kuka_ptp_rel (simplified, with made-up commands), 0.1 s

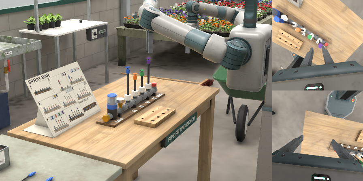R joints 106 68 -88 121 -76 102 -126, 473 -381 269, 0 0 -100, 0 100 0, 128. L joints 109 2 -93 72 108 -94 -72, 626 -89 306, 0 0 -100, 61 -79 0, 37. Torso joints 685. Base. Camera -354 2110 842, 41 -86 -31, -90 -44 0

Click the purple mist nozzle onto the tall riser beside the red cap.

R: PTP_REL {A1 -0.03, A2 0.01, A3 -0.01, A4 -0.05, A5 -0.02, A6 -0.01, A7 -0.07}
L: PTP_REL {A1 0.92, A2 2.39, A3 0.89, A4 3.34, A5 0.83, A6 -0.76, A7 1.29}
L: GRIP(70.4)
